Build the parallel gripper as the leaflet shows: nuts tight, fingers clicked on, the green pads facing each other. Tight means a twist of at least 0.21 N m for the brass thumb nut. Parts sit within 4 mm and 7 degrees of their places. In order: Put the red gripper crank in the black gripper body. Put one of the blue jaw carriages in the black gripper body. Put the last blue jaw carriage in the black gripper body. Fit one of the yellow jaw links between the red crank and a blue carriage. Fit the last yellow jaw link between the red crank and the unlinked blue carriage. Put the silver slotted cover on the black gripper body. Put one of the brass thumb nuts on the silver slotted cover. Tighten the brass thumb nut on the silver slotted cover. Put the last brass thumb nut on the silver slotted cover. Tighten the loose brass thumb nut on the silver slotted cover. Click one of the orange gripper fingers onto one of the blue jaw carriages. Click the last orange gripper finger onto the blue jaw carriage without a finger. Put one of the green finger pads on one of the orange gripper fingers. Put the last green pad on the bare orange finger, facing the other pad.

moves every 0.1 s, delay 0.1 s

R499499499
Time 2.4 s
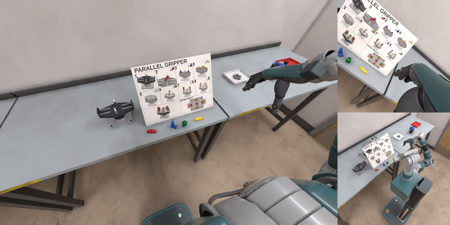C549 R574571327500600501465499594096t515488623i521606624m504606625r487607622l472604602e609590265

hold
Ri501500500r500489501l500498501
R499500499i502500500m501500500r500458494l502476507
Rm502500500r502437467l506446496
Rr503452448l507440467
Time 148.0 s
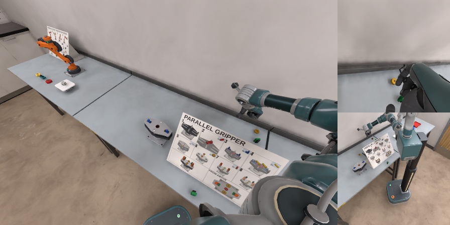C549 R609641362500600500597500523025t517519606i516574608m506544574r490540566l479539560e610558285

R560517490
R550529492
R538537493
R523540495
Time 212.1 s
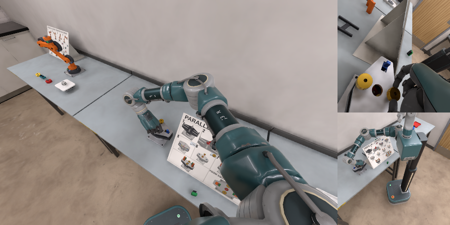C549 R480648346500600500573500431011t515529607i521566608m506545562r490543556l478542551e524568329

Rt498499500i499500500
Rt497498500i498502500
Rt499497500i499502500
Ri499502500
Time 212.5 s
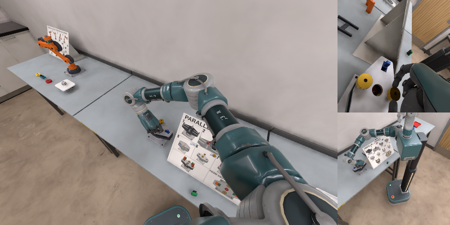C549 R480648346500600500572500431013t514528607i522567608m506545562r490543556l478542551e525568329

Rt500495500i499505500m500499502r500499501l500499501
Rt501495500i497505499m500499505r500499502l501497503
R500500498t502496499i497503499m500499506r500498506l500499504
Rt502498500m500500506r500499504l501498504
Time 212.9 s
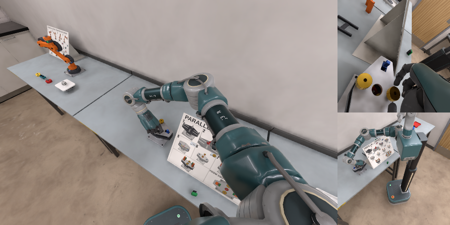C549 R480648346500600500572500431021t514522607i519573608m506544566r490542558l478540553e525568329

Ri498499500m500500506r500499506l501499505
Rt501500500m500499505r500499505
Rr500499503l500500503
Rr500500502
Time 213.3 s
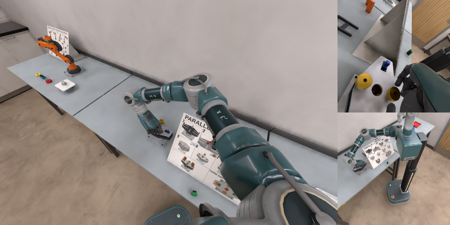C549 R480648346500600500572500431021t516521606i517572608m506543573r490540565l479539558e525568329

R500497499l500500501
R500489499
R499480499
R499473499
R500472499
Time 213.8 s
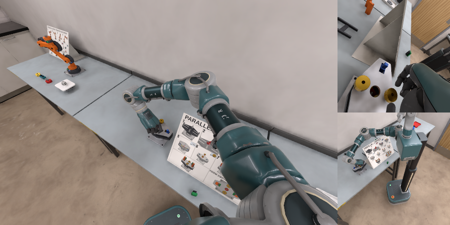C549 R480646346500600500572500431021t516521606i517572608m506543574r490540566l479539559e526566330

R500481498
R500492498
hold
hold
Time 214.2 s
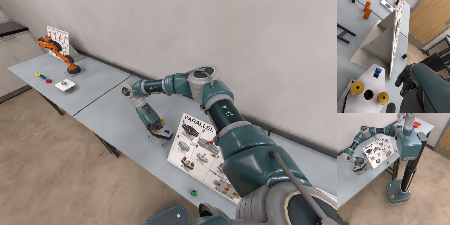C549 R480637346500600500572500431021t516521606i517572608m506543574r490540566l479539559e528562331

hold
Rt501498504i499504506
Rt501490513i498514514
Rt501478517i498525516
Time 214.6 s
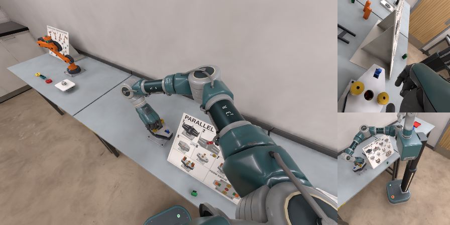C549 R480637346500600500572500431022t517521607i516574610m506543574r490540566l479539559e528562330

Rt501471511i500526508
Rt500478503
Rt497489499i501506499
Rt497496499
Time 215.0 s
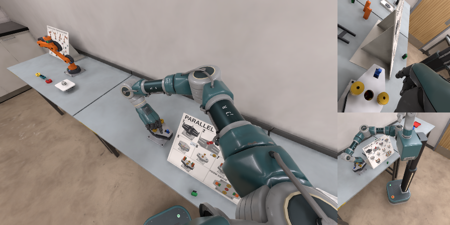C549 R480637346500600500572500431069t518490623i515604624m506543574r490540566l479539559e528562330

hold
R501499500t500507501i500498501
R509495506t500513502i500492502
R519492514t500516501i500489501
R533495524t500513500i500488500
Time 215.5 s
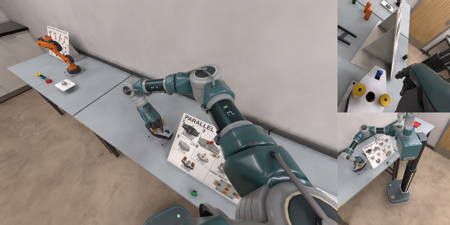C549 R483636348500600500572500431058t515498625i515599625m506543574r490540566l479539559e529562331

R543501531t500510500i500489500
R549506535t500511500i500488500
R550507535501502500500t500508500i500487500
R553507529501505500500i500489500e525500498
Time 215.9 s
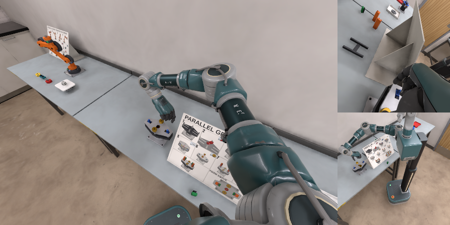C549 R498636359500600500572500430038t515511625i515586625m506543574r490540566l479539559e538560331

R557507521501508500500t500502500i500495500e528499498
R560507510500514500500t500502500i500497500e535500495
R561506499500519499500t500503500e544503490
R560505487500523499500i500496500e550504487
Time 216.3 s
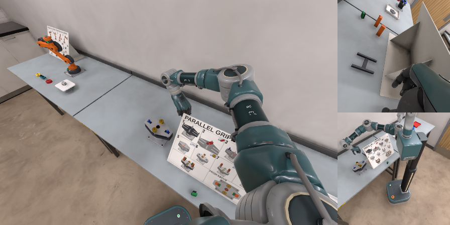C549 R524640368499600500560500420028t515516625i515575625m506543574r490540566l479539559e551561329

R558504478500526500500t501513498i501486498m500500498r500500498l500501498e554500482
R556503472500529500500t500503500i500497500m500501500r499500500l501500500
R554503468500530500500t499498500i499505500r500500501l500500501
R553504465500530500500t499495501i499508501m500500502r500500501
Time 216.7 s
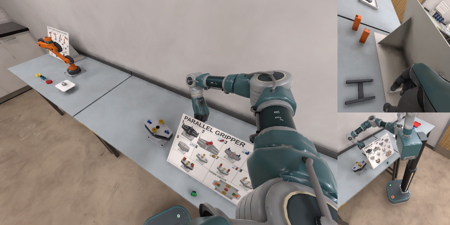C549 R548643359500600500527500404017t516523624i516568625m506544573r490540565l479539559e572561322

R553503465500531500500
R553503466499531500500t500499500
R553503466499530500500
R553503466500530500500
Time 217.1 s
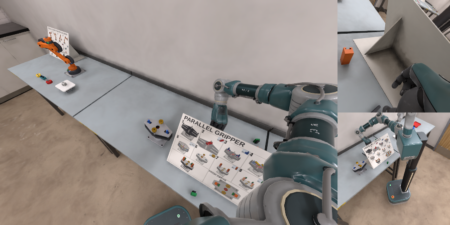C549 R569645345500600500484500401024t515520624i515574626m506543575r490540566l478539560e594560306

R552503466500530500500
R550503468500528500500
R546504471500525500500
R539506476500522500500
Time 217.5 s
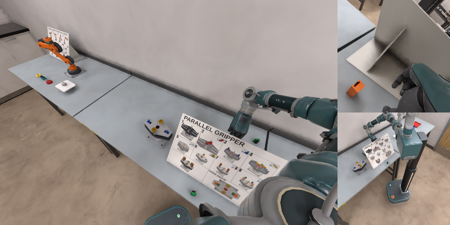C549 R590646331500600500446500416024t515519624i515574626m506543575r490540566l478539560e608558288

R531508480500518500500
R519512486500512500500
R509515492500506500500
R503511497
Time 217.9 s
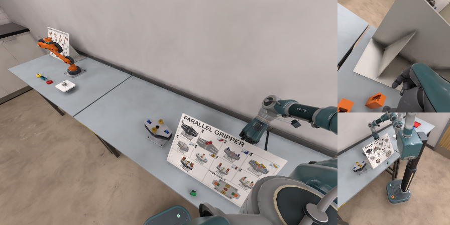C549 R600650325500600500429500430024t515519624i515574626m506543575r490540566l478539560e612557279

hold
hold
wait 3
R498499499
hold
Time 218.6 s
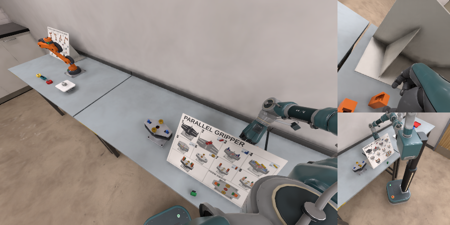C549 R602653324500600500428500431024t515519624i515574626m506543575r490540566l478539560e612557279

hold
hold
R499507498
R499516498
R499521498
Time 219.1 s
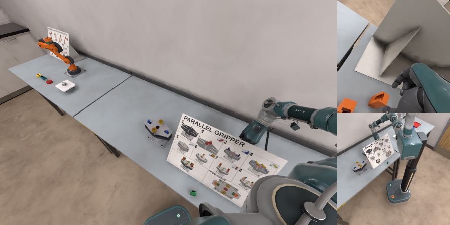C549 R601653324500600500428500431024t515519624i515574626m506543575r490540566l478539560e612557280

R499520499
R500516499
R500512498
hold
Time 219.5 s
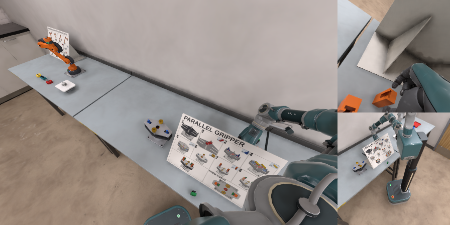C549 R601662324500600500428500431024t515519624i515574626m506543575r490540566l478539560e610560284

R499502498
hold
R499499499
Rt500503500i500497500
Rt500505500i500494500
